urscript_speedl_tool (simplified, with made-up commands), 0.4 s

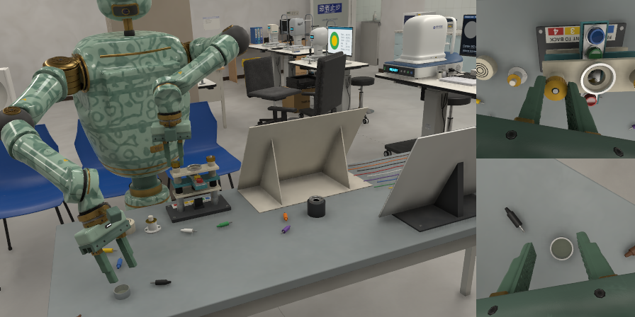R -296 534 796, 32 93 -16, -46 0 -89, 52. L -217 425 1181, 0 100 0, 100 0 8, 26. Base. Camera 603, -2 34 94, 100 7 0

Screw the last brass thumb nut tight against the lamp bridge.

right: speedl(in_tool([0.000, 0.000, 0.000, 0.00, 0.00, 0.00]), a=5)
right: rq_move(135)
left: speedl(in_tool([0.000, 0.001, 0.000, 0.01, 0.00, 2.26]), a=5)
left: rq_move(254)
set_base([0.000, 0.000, 0.000])
